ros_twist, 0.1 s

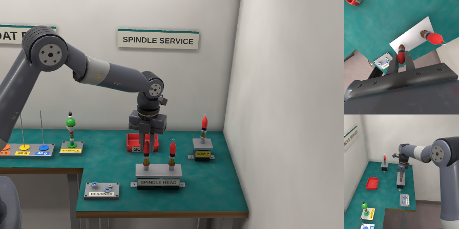R 583 80 151, -1 0 -100, 82 -57 0, 19. Base. Camera 186 -1042 921, 34 81 -48, 93 -36 6

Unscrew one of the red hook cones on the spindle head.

twist: {linear: {x: 0.000, y: 0.000, z: 0.000}, angular: {x: 0.02, y: -0.01, z: 1.95}}
gripper: {position: 0.000}
cmd_vel: {linear: {x: 0.000, y: 0.000}, angular: {z: 0.00}}
